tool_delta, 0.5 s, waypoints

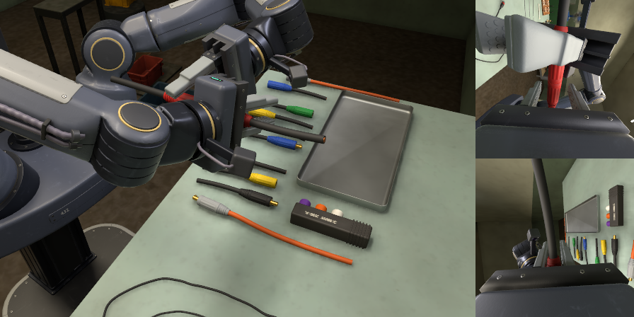R 42 339 482, 67 29 68, -12 95 -30, 21. L -74 327 476, -69 22 -69, -15 -98 -15, 54. Camera 640, 0 66 75, 100 -1 0

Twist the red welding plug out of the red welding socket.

R500500500500500500479 L497500500500500530500
